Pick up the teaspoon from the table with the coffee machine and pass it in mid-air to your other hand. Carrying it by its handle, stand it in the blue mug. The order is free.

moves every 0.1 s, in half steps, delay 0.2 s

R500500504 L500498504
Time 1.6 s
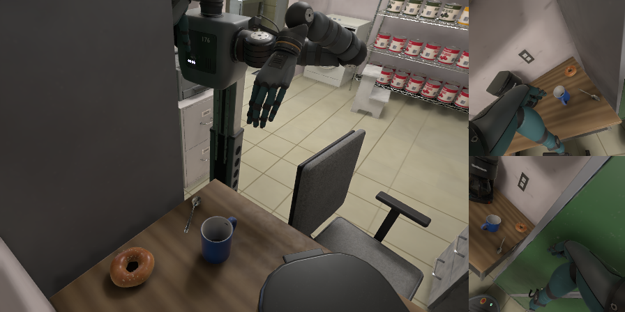C537 R462560444500600500450500413096t515488623i521606624m504606625r487607622l472604602e410509486 L522577398500600500549500587096t515512623i521394624m504394625r487393622l472396602e588554450

hold
Li501500500r500511501l500502501
L499500503i502500500m501500500r500542494l502524507
Lm502500500r502564467l506554496
Li502500500r503552448l507562468
Lr502525456l504538454
Ll502512462
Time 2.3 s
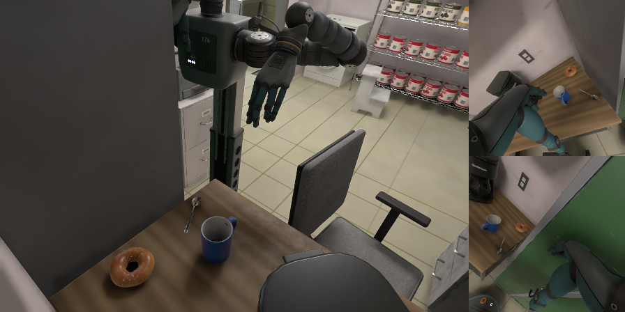C537 R463560444500600500450500413096t515488623i521606624m504606625r487607622l472604602e410509486 L522577398500600500549500587096t515512623i523395624m505394625r488436614l474422609e588554450

Lr500500495l500500484
Li500502501r500499495l501500494
R508502499502502499500t500506501i500494501m500494500r500494500l500496502 L497500503500502500500t500494501i500509501m500506500
R524506491508504497500t500511501i500489501m500488500r500488500l500491504 L497500503501506502500t500489501i500514501m500512500
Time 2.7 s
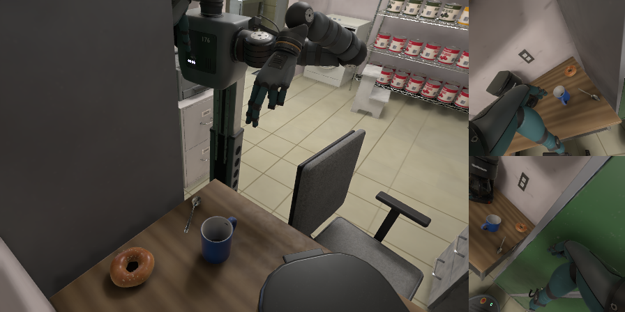C537 R463560444500600500450500413096t515488623i521606624m504606625r487607622l472604602e410509486 L522577398500600500549500587096t515512623i524395624m506394625r490461571l479461562e588554450

R545514483513508495500t500511501i500488501m500488500r500488500 L496502501502512506500t500489501i500512500m500512500
R564520477515512494500t500512500i500488500m500488500r500488500 L495504498501516508500t500487500i500510499m500512500
R574526470514514493500t500512500i500489500m500488500r500488500l501495503 L490508495500522511500t500487500i500511500m500512500
R578528469514516491500t500512500i500489500m500488500r500488500l501490503e582500461 L480508492500528511500t500487500i500512500m500512500
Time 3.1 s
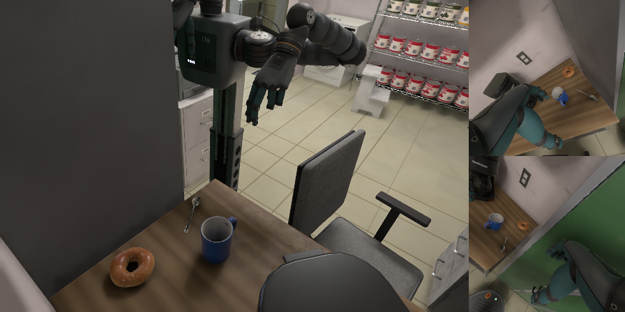C537 R468562442502600506448506415083t515498624i521595626m504596625r487596622l472597606e416509481 L522578398498600501554500584081t515502624i524408626m506404625r490460567l479461559e588554451

R562520473506514487500t500513500i500489500m500488500r500488500l500486503e566496482 L467510491500532511500t500487500i500513500m500512500
R539504477496512484500t500511500i500489500m500488500r500488500l500484501e531498493 L456512491499534509500t500489500i500512500m500512500
R521492482491510482500t500510500i500488500m500488500r500488500l500488500e509502497 L447512490498536507500t500490500i500512500m500512500
R513488484491508482500t500509500i500494500m500495500r500495500l500490500 L445512488500536504500t500491500i500505500m501512500
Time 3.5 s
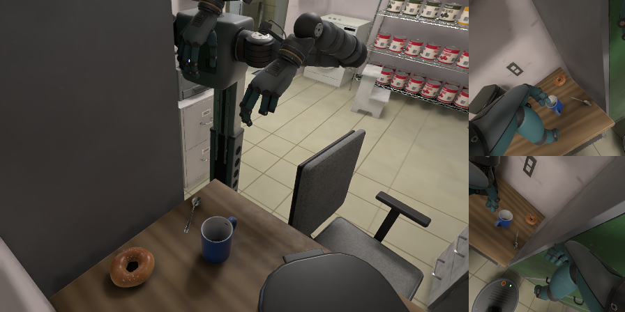C537 R485567435510598515439517422054t515512624i521581626m504582625r488582622l473586609e432509473 L518580395491600503569504572052t515487624i524422625m506419625r490460567l479461559e588555450

R514490486490508484500t500502500i500495500m500495500r500495500l500495500 L446514488499536503500t500491500i500505500m501505500
R517494487491508486500t500503500l500497500 L448514487499536503500t500497500i500503500m500505500
R515494488491508486500t500503499i500496499 L449512489499536503500t500497500
R509492490492506484500t501516496i500490498m500496499 L449510489498536501500t500496499i500502499m500503499r500500499
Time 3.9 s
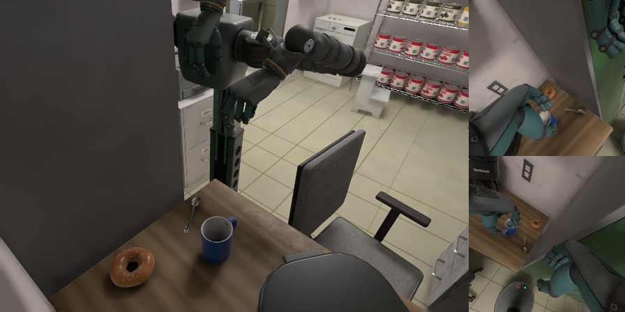C537 R489565430523597507436521426034t515523624i521571626m504571625r488571622l472572609e432509473 L506583392488599505586507550028t515476624i524432625m507432625r490460567l479461559e583558437

R505490492490506484500t500503500i500498500m500499500 L447510490497536499500t501484496i499508498m500508497r500500497l500499498
R505488490490508484500t501510498i500495499m500496499 L447510490497534497500t500498500i500501500m500502500r500500499l500500501
R505488490490508484500t499493502i500505501m500501500 L450508491496534495500t501491498i499505499m500505499r500500498l500500499
R507488491490508484500 L450506493496536495500t499507502i500496501m500496502r500500501l500500501
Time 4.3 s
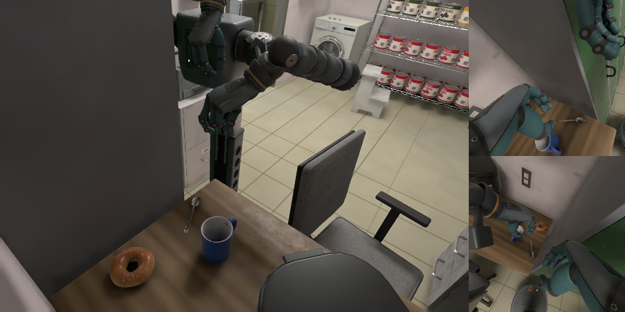C537 R492564427534594499435523428018t516532622i521563624m504567625r488569622l472571609e431509473 L495586389490599508597508524017t515469623i524437625m506436624r490460566l479461559e574562424

R505486492491506486500 L455506493496534495500
R505486492489504487500 L460506496495530493500m500496501
R504490494491504488500 L467502497495524493500
R504492499495504491500 L476500498496518495500
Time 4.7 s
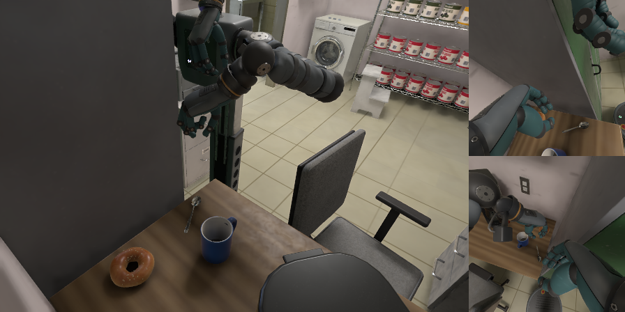C537 R494560423545589490434525430027t515526624i521568625m504568625r488569622l472571609e428509474 L483588386496600507600504495019t515470624i523436625m506436625r490460566l478461559e558565410

R501494502496502495500 L487500500499510496500
hold
hold
R499500503
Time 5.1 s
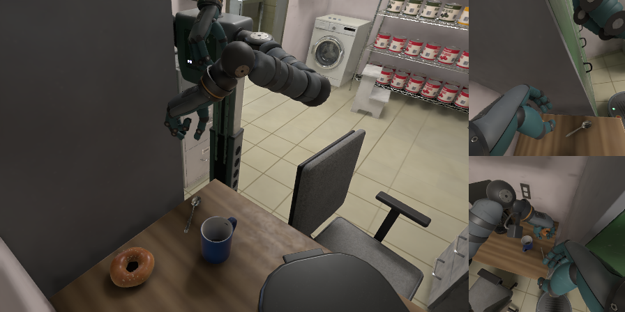C537 R495559422549586485434526430028t515525624i521568625m504568625r488569622l472571609e427509475 L479588385501600506599500483021t515471624i523435625m506435625r490460566l478461559e553565408

R499500503
hold
L498498505
hold
L498498505
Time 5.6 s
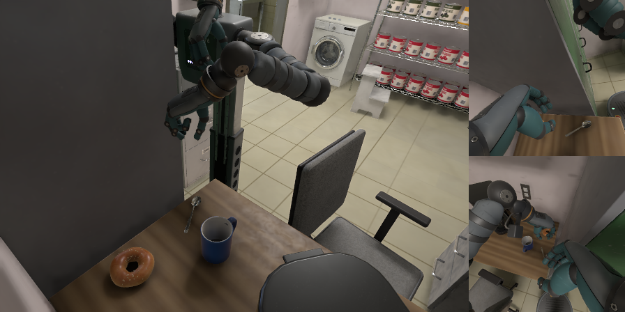C537 R495559422549586485434526430028t515525624i521568625m504568625r488569622l472571609e427509474 L479588385501600506599500484021t515471624i523435625m506435625r490460566l478461559e553565408

hold
hold
L500500504
R500506504 L500504504
R500514504e503512501 L500514504e502510499
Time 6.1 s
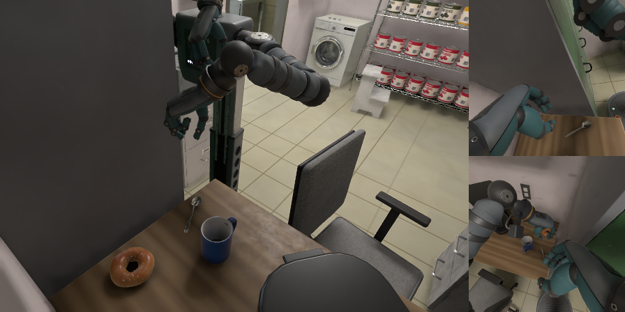C537 R495559422549586485434526430028t515525624i521568625m504568625r488569622l472571609e427509474 L479588385501600506599500484021t515471624i523435625m506435625r490460566l478461559e552565407

R499524503e503526501 L500526504e500522500
R499532503e502538499 L499532503e497534499
R499540503e501542497 L499540503e497542499
R500550504e500546496 L500550504e500546500
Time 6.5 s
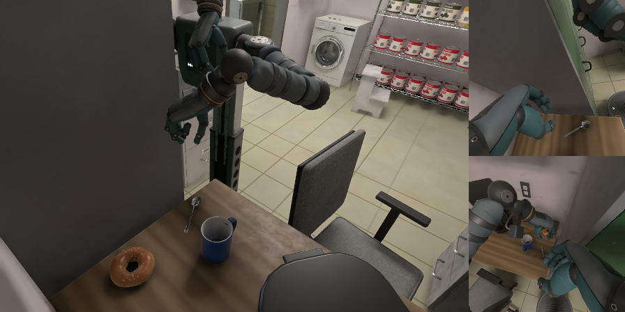C537 R495563422549586485434526430028t515525624i521568625m504568625r488569622l472571609e427512475 L479593385501600506599500484021t515471624i523435625m506435625r490460566l478461559e553568408

R500550504e500546494 L500550504e500546500
R500544504e500544496 L500544504e497544499
R498540505e501542497 L499538503e497542499
R498540505e501544497 L499538503e497542499
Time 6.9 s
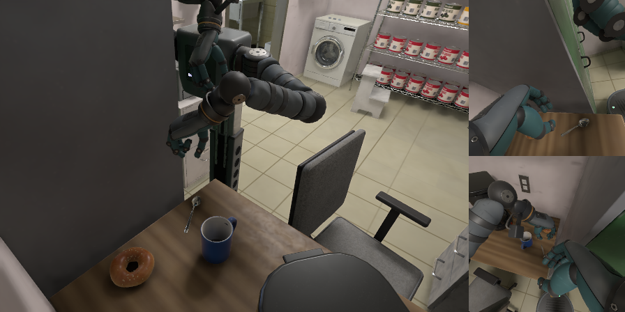C537 R495574422549586485434526430028t515525624i521568625m504568625r488569622l472571609e427521475 L479603385501600506599500484021t515471624i523435625m506435625r490460566l478461559e553577408

R499540503e500544496 L500540504e497542499
R499538503e500542496 L500538504e497540499
R499536503e501540497 L499536503e497538499
R500538504e501542497 L499538503e497540499
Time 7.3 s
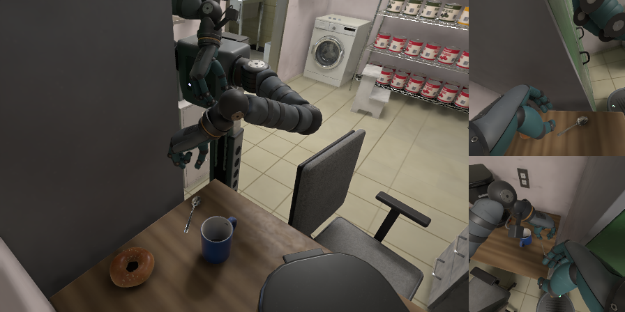C537 R495583422549586485434526430028t515525624i521568625m504568625r488569622l472571609e427530475 L479612385501600506599500483021t515471624i523435625m506435625r490460566l478461559e553587408

R500538504e501544497 L500538504e497542499
R499540503e501544497 L500538504e497542499
R499540503e501544497 L499540503e497542499
R500542504e500544496 L499542503e497544499
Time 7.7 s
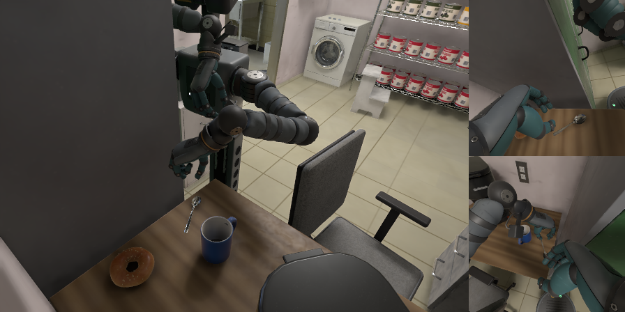C537 R495592422549586485434526430028t515525624i521568625m504568625r488569622l472571609e427539475 L479621385501600506599500484021t515471624i523435625m506435625r490460566l478461559e553595408

R500540504e500542496 L499540503e497542499
R499538503e501542497 L500538504e497540499
R499540503e501544497 L500538504e497542499
R500542504e501544497 L500542504e497544499
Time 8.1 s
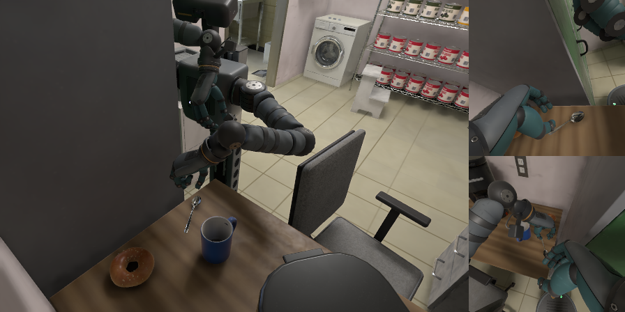C537 R495601422549586485434526430028t515525624i521568625m504568625r488569622l472571609e427548474 L479630385501600506599500484021t515471624i523435625m506435625r490460566l478461559e553604408

R500542504e501544497 L499542503e497542499
R499540503e501544497 L499538503e497542499
R499536503e501544497 L499536503e497542499
R499530503e502542499 L499530503e495540498
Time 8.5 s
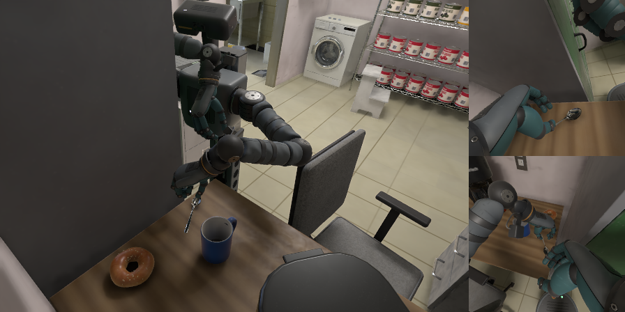C537 R495610422549586485434526430028t515525624i521568625m504568625r488569622l472571609e427557475 L479640385501600506599500484021t515471624i523435625m506435625r490460566l478461559e553614408

R500520504e500532500 L499520503e497528497
R500510504 L500510504e497514499
hold
hold
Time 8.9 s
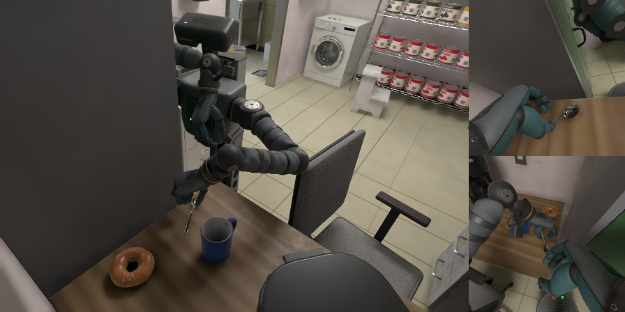C537 R495616422549586485434526430028t515525624i521568625m504568625r488569622l472571609e427566475 L479645385501600506599500483021t515471624i523435625m506435625r490460566l478461559e553621408

hold
hold
L500514500
L500528500500502500500
L500538500
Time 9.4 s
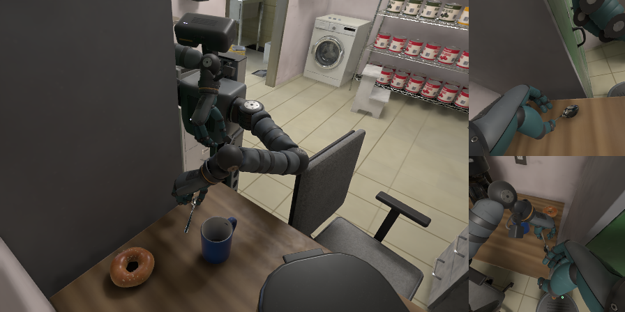C537 R495616422549586485434526430028t515525624i521568625m504568625r488569622l472571609e427566475 L479646385501600506599500484021t515471624i523435625m506435625r490460566l478461559e553622408

L500542500498502501500
L499538503498502501500
L499528503
L499518503
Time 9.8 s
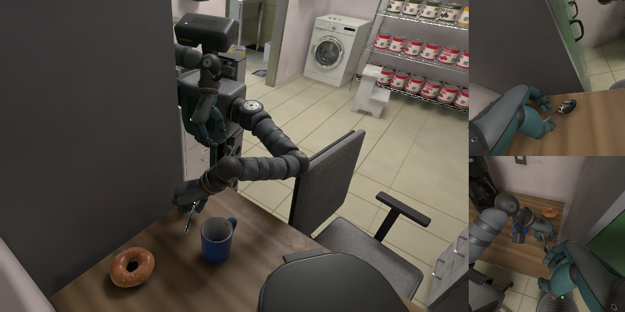C537 R495616422549586485434526430028t515525624i521568625m504568625r488569622l472571609e427566475 L479654385501600506598500482021t515471624i523435625m506435625r490460566l478461559e554625408

L501514502
L501516502
Lt501500500
hold
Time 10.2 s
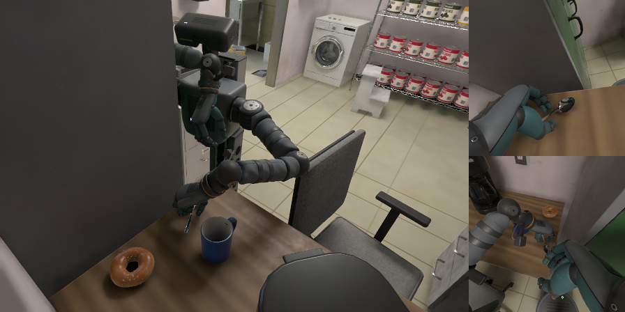C537 R495616422549586485434526430028t515525624i521568625m504568625r488569622l472571609e427566475 L479657385500600505598501482021t515471624i523435625m506436625r490460566l478461559e554626409

R498500501 Lm500499501
L501514504t500498500i500502500m500501501
L501506504t500496500i500504500m500504500
L501498504
Lt500496500i500504500m500504500
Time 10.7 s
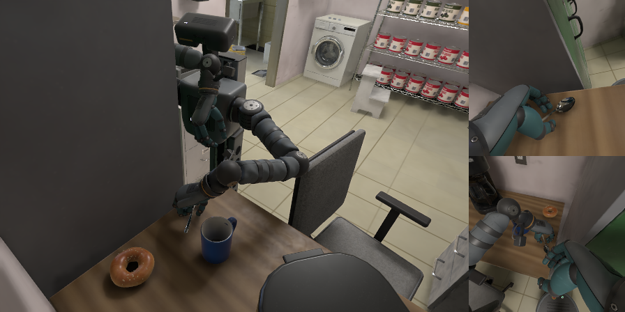C537 R495617422549586485434526430028t515525624i521568625m504568625r488569622l472571609e427566475 L479657385500600505598501482021t515472624i523436625m506436625r490460566l478461559e554626409

L500498504t500496500i500504500m500504500
Lt500497500i500504500
Lt500496500i500505500m500504500
Lt500496500i500505500m500504500
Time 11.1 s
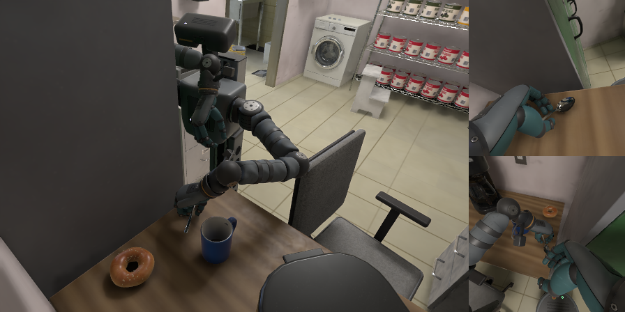C537 R495617421549586485434526430028t515525624i521568625m504568625r488569622l472571609e427566475 L479656385501600505598500482012t515467624i523441625m506441625r490460566l478461559e554626409

L499498503t500496500i500505500m500504500
Lt500496500i500505500m500504500
Lt500498499i500501499m500500499
Lt500493497i499502498m500502498r500500499l501500499
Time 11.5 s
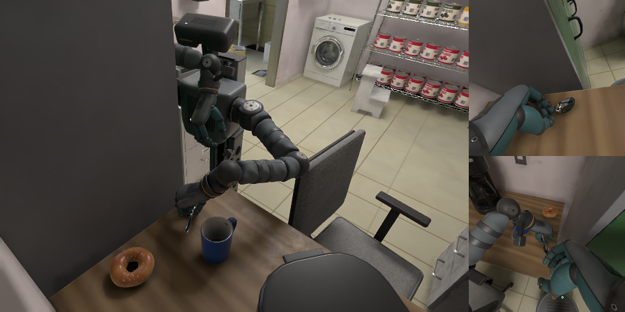C537 R495616422549586485434526430028t515525624i521568625m504568625r488569622l472571609e427566475 L479656385501600505598500482003t515464624i524446626m506445625r490460566l478461559e554626409

Lt501489496i499503498m499503498r500500497l501500497
Lt501490497
Lt501492498i499504499r500500497
Li499505498m500504498r500500497l501500498
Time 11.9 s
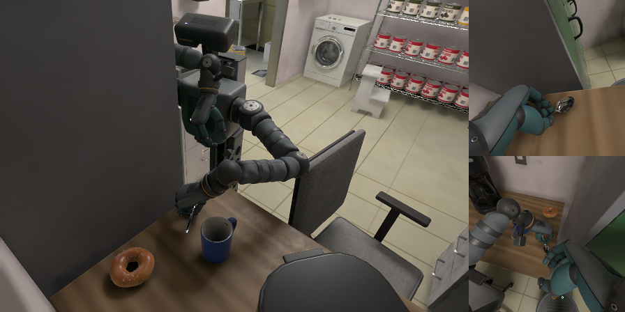C537 R495616422549586485434526430028t515525624i521568625m504568625r488569622l472571609e427566475 L479656385501600505598500482001t515462624i523446625m506445624r490460565l479461558e554626409

Ll500500498
L499496503r500500497l500500498
R502496499499502498500 L497488503t500492497r500499497l500500498
R506492493497504497500 L497478503m500501500l500499498
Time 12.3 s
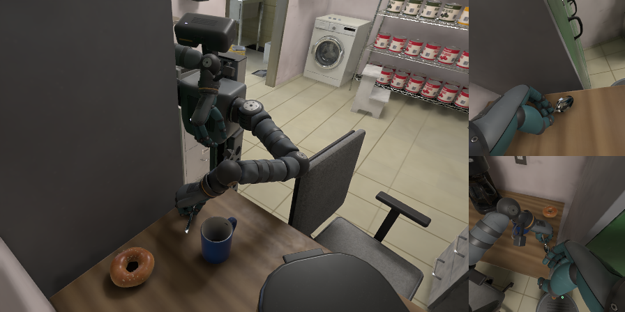C537 R495616422549586485434526430028t515525624i521568625m504568625r488569622l472571609e427566475 L479656385501600505598500482000t516461624i523448625m506446624r490460561l479460555e554626409

R512488487495506493500 L497464503t500503501i501499501m500498502r500500507l500501506
R515482482494508489500 L501450504t500501502i501501501m500501502
R516478479492508484500 L522440502490504502500
R515474477489508483500 L549438501477506506500t500498501
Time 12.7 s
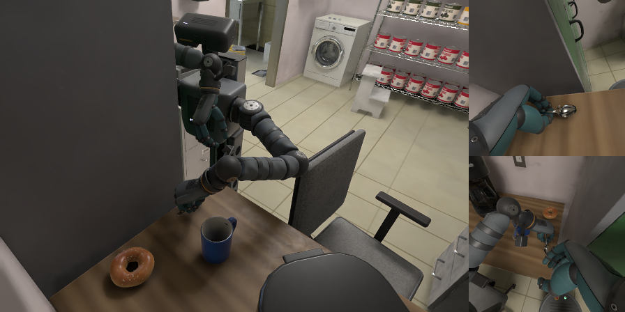C537 R497615419551584482432527431028t515525624i521568625m504568625r488569622l472571609e429566474 L478652385501600505598500482000t515458623i523448624m506448624r490460560l479460554e553625408

R510474481490508484500 L566448501470506511500t500498499i499502499l500499500
R504478488491506486500 L573458503468508512500t501494497i498503498m500502498r500500498l501499498
R501478487491504488500 L572462503469508514500t501496498i499502499m500501499r500500497
R499476485491504488500 L568460505469508515500l501500497
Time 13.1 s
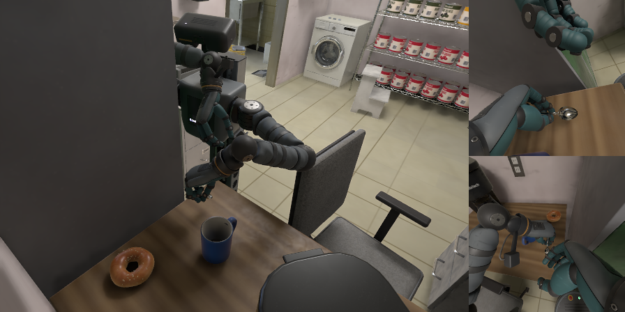C537 R500610414559576474432530434028t515525624i521568625m504568625r488569622l472571609e430566474 L488639384496599491598502478000t515459625i524449625m506449625r490460566l478461560e561621412

R500476487493506488500 L564460506470510517500t500498500r500500497
R500478489493506488500 L558462506470510517500t500498499l500500498
R501480487491506488500 L549468505471510519500r500499498l500499498
R499480485490506491500 L540472509471510519500t501497499
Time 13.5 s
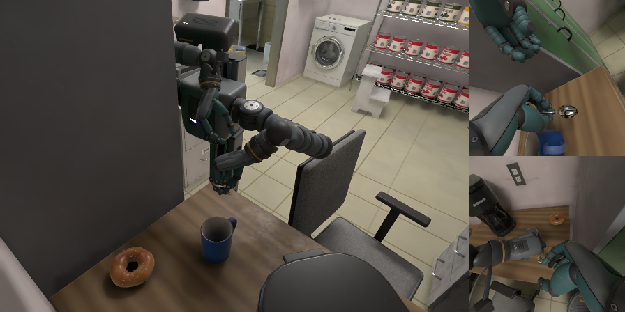C537 R501604410565569467432533434028t515525624i521568625m504568625r488569622l472571609e428566474 L503631384483593468595508471000t515459624i524449625m506449625r490460563l479461557e576618426

R498478484490506491500 L529478510470512517500r500499499
R498478482490506491500 L519482512470514517500e524494553
R496480478488508492500 L514480514470514517500r500499499e519506546
R495484476488508492500 L508478516470514517500t500496499i499502499m500502499l500500499e515508541
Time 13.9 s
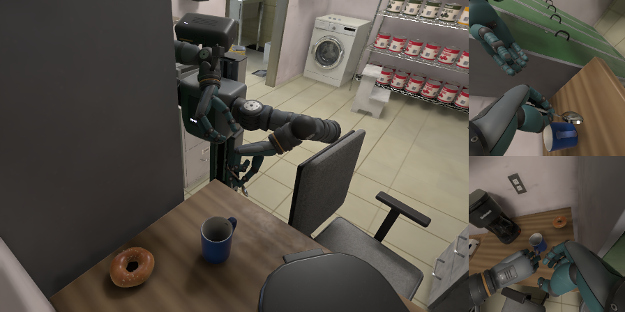C537 R502599406568561460432534435028t515525624i521568625m504568625r488569622l472571609e428566475 L511624384467580450591513461000t515458624i524449625m506449625r490459561l479460555e585614441

R495486476488506492500 L504476518469516515500i499503499r499499498
R494488477487504494500e506500500 L501474519471516513500t501494498m500503499l500500498
R489490476487504494500 L496474518470518511500t501494498r500499498l500499498
R487490477490504495500 L494476517470518511500t501493498i499504499r500499498l500499498
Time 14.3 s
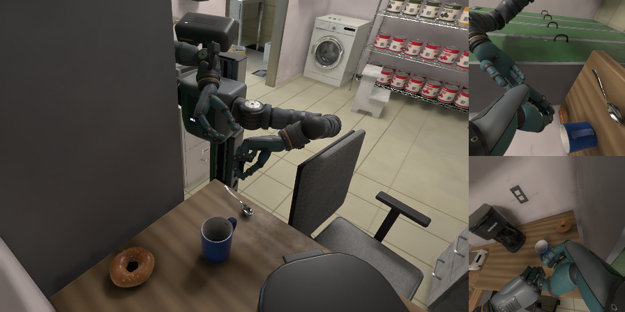C537 R501595400570553452431533436028t515525624i521568625m504568625r488569622l472571609e428566474 L513619387452562438584514448000t515458624i523450625m506449625r490458560l479460554e588615451

R487490477492504496500 L493478515474518510500t501492497m499504498r500499498
R489492483492504496500 L494480513477516508500t500498499i500502499m500501499
R493496494 L496488508487508505500r500501500l501500501
Lr500501502l501501502
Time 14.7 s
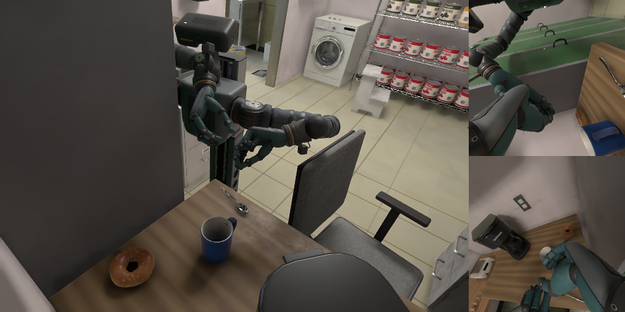C537 R499593394570547446430530435028t515525624i521568625m504568625r488569622l472571609e428567474 L511613390439543434576508435000t515458624i524450625m506449625r490457558l478459552e589618454

R499498503498500501500
L499500503r500500502
R500500504 Lr500500501l500500501
hold
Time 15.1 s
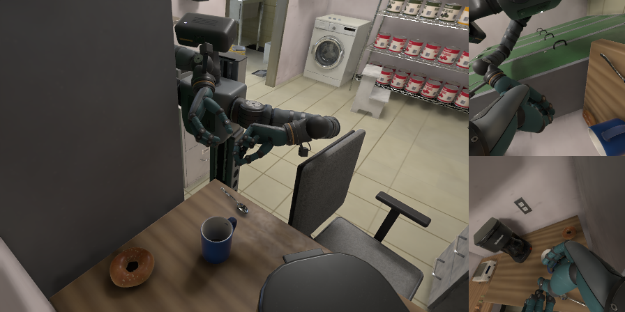C537 R498592392570545444429529435028t515525624i521568625m504568625r488569622l472571609e428567474 L511611390435538434573506432000t515458624i524450625m507449625r490458559l479459554e589618454

hold
R500498504499500503500 L492506496505500496500
R500498504498500505500 L484516491511502494500t501500500i500499500m500499500r500501501l501501501
R501498502497500510500 L474526486518502491500t500506501i500492501m500492501r500500502l500500502
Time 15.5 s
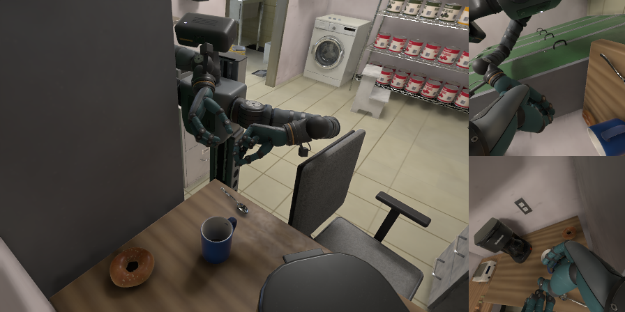C537 R498593392570545444429529435028t515525624i521568625m504568625r488569622l472571609e428567474 L511611390435539434573506432000t515458624i524450625m507449625r490458560l478459554e589618454

R501498504494502513500 L468532482523500487500t500512501i501487501m500487501r500500502l500500503
R501498504493502515500 L465538481526498484500t500512501i500487501m500488501r500500502l500500503
R500498504494500517500e513500495 L462544484530496483500t500508500i499492500m500493500r500500502
R500496504494498517500e507506489 L467544491529492481500r500500502
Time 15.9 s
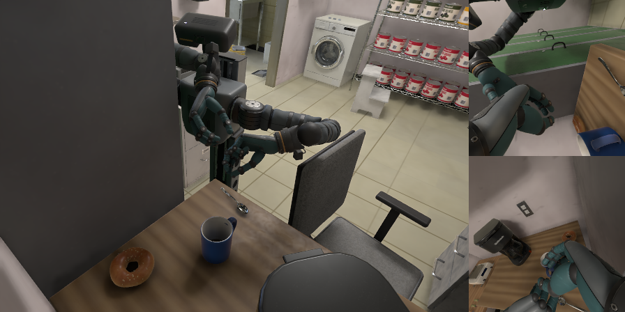C537 R498592392565548442427521435028t515525624i521568625m504568625r488569622l472571609e430566475 L505618386439553442573511433011t515466624i525441626m507440625r490459562l478460557e587617446

R500498504494498517500 L473540497525488480500r500500502l500500501
R498502505492498518500 L482534502523484481500
R498502505492496518500 L489530506522480484500r500501501l500501501
R497502503492494518500 L495524508520476484500r500501501
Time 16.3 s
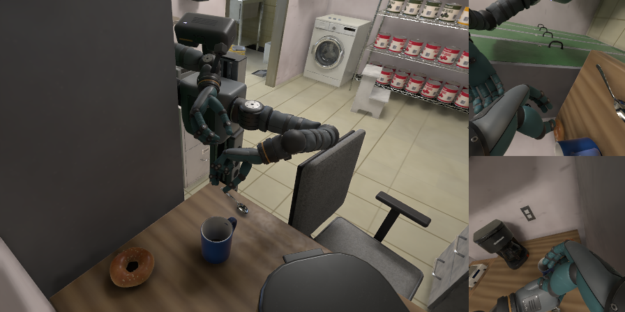C537 R498592392559554440426508434028t515525624i521568625m504568625r488569622l472571609e432566474 L499629384452573451579513441021t515471624i523436625m507435625r490459564l478460559e582616436

R495502504492494518500e499508492 L500520511518472485500r500501501l501501501
R495502504494496517500e494512485 L500518513519472487500
R494502502494496517500 L502516512519472489500
R497502503494494517500 L504516511518470491500
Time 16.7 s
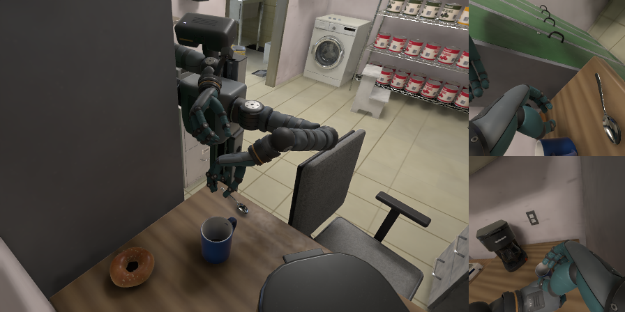C537 R497593393553559439428492431028t515525624i521568625m504568625r488569622l472571609e432566474 L499635386472586457592510461021t515471624i523436625m507435625r490460566l479461560e581617433

R497502503494494517500 L505516513516468492500
R497502503492494518500 L506514515517468494500
R497504503492494518500e500506494 L505510513515468494500
R495504504494494517500e495514487 L506508511515468494500
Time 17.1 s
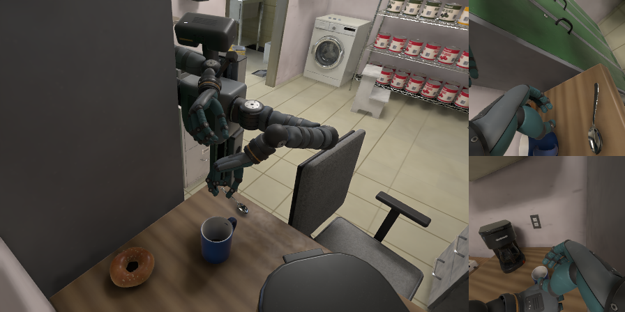C537 R496594392548562438433481428028t515525624i521568625m504568625r488569622l472571609e432566474 L501639388485592463598508482021t515471624i523436625m507435625r490460566l479461560e581616434

R495504504494496517500 L504506511515468494500
R496504506494496517500 L504504511513468495500
R496504506494494517500 L506504511514468497500
R496504506494494517500e495506491 L509504514514466497500
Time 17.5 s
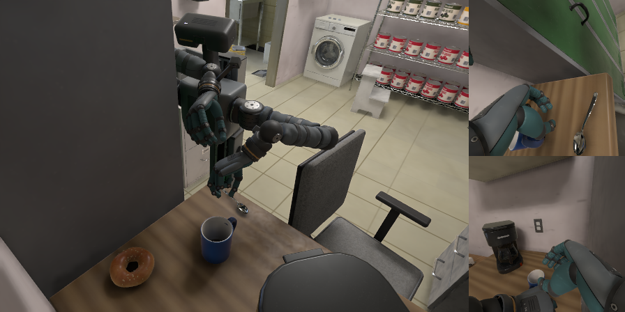C537 R495595392542565437439468427028t515525624i521568625m504568625r488569622l472571609e431567473 L502641390497596472600505507021t515471624i523436625m507435625r490460566l479461560e581617434

R496504506494494517500e492514484 L510504516512466498500
R496504506493496515500 L515506518511466500500
R496504506495496515500 L518510521511466502500
R498504507495496515500 L520510525510470503500
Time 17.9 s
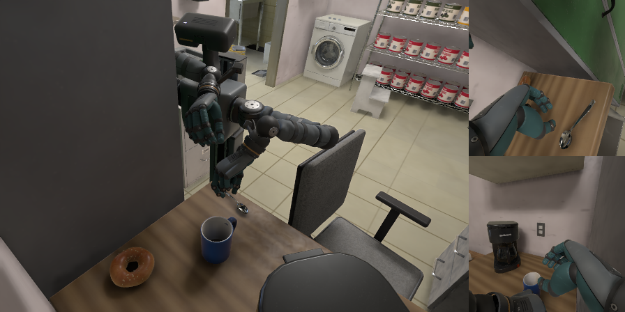C537 R494597393536567435448457426028t515525624i521568625m504568625r488569622l472571609e430568472 L505642393505598481595502532021t515471624i523436625m507435625r490460566l479461560e582616434

R498504507496496512500 L517508524508474504500
R498502505497496510500 L513508519507478502500
R497500503498498505500 L509506514504484500500
L503502509
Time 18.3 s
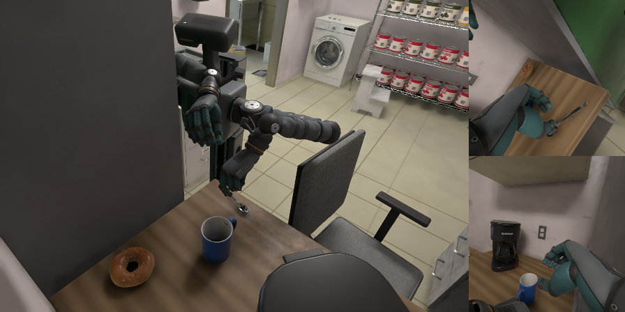C537 R494598394531568434455450427028t515525624i521568625m504568625r488569622l472571609e430567472 L509645398506599489585501553021t515471624i523436625m507435625r490460566l479461560e585615440

hold
L499498503500500500500
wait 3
R498498505
R498498507
hold
